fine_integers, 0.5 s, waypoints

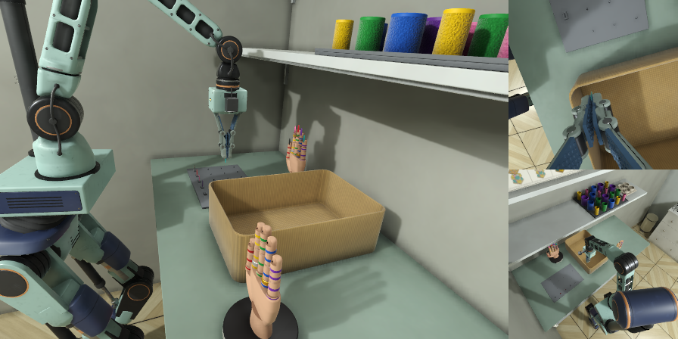R 453 29 238, 0 1 -100, 98 18 0, 1. Base. Camera 377 -792 531, 18 90 -39, 98 -17 6
45262,2869,23779,-20084,-24082,-72,91,0,0,0

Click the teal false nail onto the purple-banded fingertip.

51317,-14327,31660,-20220,-24025,79,10,-1,-3,0
